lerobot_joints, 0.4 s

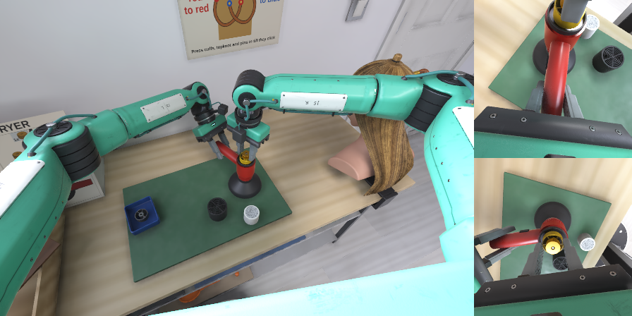R joints 87 33 -93 103 -93 86 -59, 560 -105 183, -1 0 -100, -77 -64 0, 34. L joints 78 6 -93 51 -61 85 78, 638 -43 107, -46 -35 -82, -61 79 1, 31. Torso joints 631. Base. Head -9 49. Camera 134 -12 668, 64 -10 -76, -15 -99 0
{"right_j1.pos": 86.8, "right_j2.pos": 32.6, "right_j3.pos": -92.9, "right_j4.pos": 103.5, "right_j5.pos": -93.4, "right_j6.pos": 85.9, "right_j7.pos": -59.0, "right_grip.pos": 31, "left_j1.pos": 77.9, "left_j2.pos": 6.4, "left_j3.pos": -93.5, "left_j4.pos": 50.9, "left_j5.pos": -61.4, "left_j6.pos": 84.6, "left_j7.pos": 78.2, "left_grip.pos": 28, "t1.pos": 630.6, "forward.pos": 0.0, "left.pos": 0.0, "turn_left.pos": 0.0, "pan.pos": -8.6, "tilt.pos": 49.2}

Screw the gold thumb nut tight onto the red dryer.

{"right_j1.pos": 87.2, "right_j2.pos": 32.6, "right_j3.pos": -93.8, "right_j4.pos": 103.6, "right_j5.pos": -93.5, "right_j6.pos": 85.0, "right_j7.pos": -114.1, "right_grip.pos": 31, "left_j1.pos": 77.7, "left_j2.pos": 6.3, "left_j3.pos": -93.6, "left_j4.pos": 50.7, "left_j5.pos": -61.5, "left_j6.pos": 84.6, "left_j7.pos": 78.1, "left_grip.pos": 0, "t1.pos": 633.1, "forward.pos": 0.1, "left.pos": 0.0, "turn_left.pos": 0.0, "pan.pos": -8.7, "tilt.pos": 49.2}
